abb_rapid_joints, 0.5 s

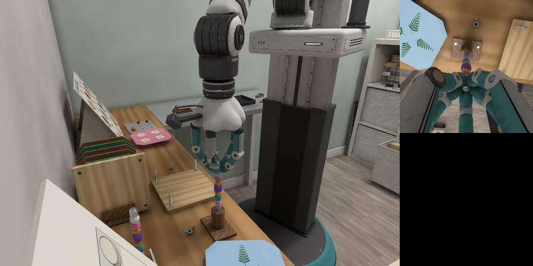R joints -14 56 81 0 43 172, 660 154 174, 0 0 -100, -93 -38 0, 9, tips 0 -14 146, 12 -4 146, 7 10 146, -8 9 147, -12 -4 146. Torso joints 864. Camera 1028 454 444, -67 -64 -38, -68 73 -2
MoveAbsJ [-14.3,55.8,81.3,0.0,43.0,172.2], vmax, fine, tool0;
g_MoveTo 9.3;
Set_thumb [0.0,-13.6,145.9];
Set_index [12.0,-4.0,146.4];
Set_middle [7.2,10.0,146.0];
Set_ring [-7.6,9.4,146.5];
Set_little [-12.3,-4.4,145.7];
Set_torso [864.0];

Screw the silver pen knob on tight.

MoveAbsJ [-14.4,55.7,81.5,-0.1,43.0,171.7], vmax, fine, tool0;
g_MoveTo 12.2;
Set_thumb [0.0,-14.6,145.2];
Set_index [13.1,-4.4,146.4];
Set_middle [8.4,11.5,146.2];
Set_ring [-9.2,11.2,146.8];
Set_little [-14.0,-5.6,146.1];
